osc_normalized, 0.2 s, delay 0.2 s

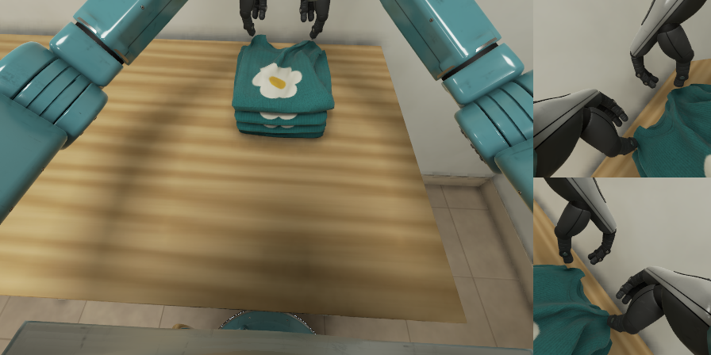R 754 -66 931, 20 10 -97, 93 29 22, 33, tips 15 23 124, 21 71 125, 4 71 125. L 756 55 933, 20 -9 -97, -93 29 -22, 34, tips 15 -23 124, 21 -71 125, 4 -71 125. Base. Camera 190 3 1220, 51 2 -86, 5 -100 0

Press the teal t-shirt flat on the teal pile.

[-0.070, -0.009, 0.016, -0.016, 0.049, -0.001, 0.39, 0.000, 0.000, 0.000, 0.000, 0.000, 0.000, 0.000, 0.000, 0.000, -0.069, -0.001, 0.012, 0.012, 0.054, -0.002, 0.46, 0.001, 0.004, 0.004, 0.000, -0.002, 0.003, 0.000, 0.005, 0.000, 0.000, 0.000, 0.000]
